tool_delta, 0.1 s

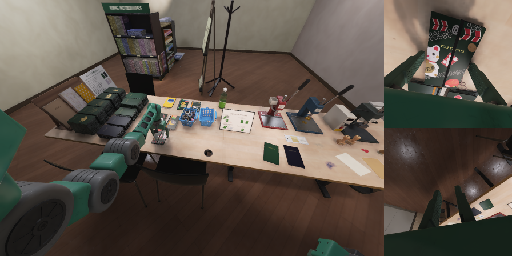R 353 515 -18, 16 98 13, -65 0 76, 30. L -243 747 654, 0 100 0, -98 0 17, 104. Base. Head 62 46. Camera 766, 0 72 70, 100 0 0

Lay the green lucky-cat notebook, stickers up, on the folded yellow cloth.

R500500500 L500500506500500500500 B500500500
